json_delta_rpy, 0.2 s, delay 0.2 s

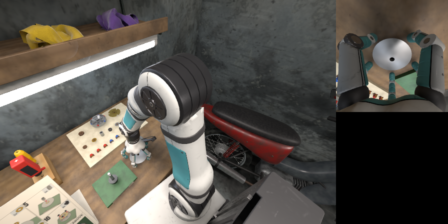R 397 51 21, 1 1 -100, -22 97 0, 111, tips 0 -63 147, 61 -19 147, 38 52 147, -37 52 147, -60 -20 147. Base. Camera 6 138 731, 56 -43 -71, -61 -79 0

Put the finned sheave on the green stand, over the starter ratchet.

{"arm": {"position": {"x": -0.4, "y": 0.0, "z": 0.0}, "rotation": {"roll": -0.1, "pitch": 0.2, "yaw": 0.2}, "grip": 0.69, "thumb": {"thumb_x": 0.0, "thumb_y": 1.4, "thumb_z": 0.1}, "index": {"index_x": -1.9, "index_y": 0.1, "index_z": -0.2}, "middle": {"middle_x": -0.8, "middle_y": -1.1, "middle_z": -0.1}, "ring": {"ring_x": -0.4, "ring_y": -0.5, "ring_z": 0.0}, "little": {"little_x": 1.5, "little_y": 0.0, "little_z": -0.1}}}
